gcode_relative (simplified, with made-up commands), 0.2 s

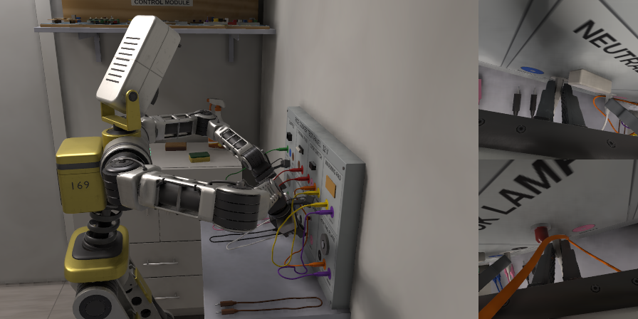R 526 -131 87, 60 28 -75, -11 -90 -42, 11. L 545 1 87, 52 -42 -74, -12 -90 43, 11. Base. Camera 90 -1164 685, 22 92 -32, 97 -23 1

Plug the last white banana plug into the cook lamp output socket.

T1 G91 G1 X0.0 Y0.0 Z0.0 A0.0 B0.0 C0.0 S0.0
T2 G91 G1 X-1.4 Y-0.9 Z-0.1 A0.0 B0.3 C-0.2 S0.0
M100 (base) 0.3 -0.1 0.0
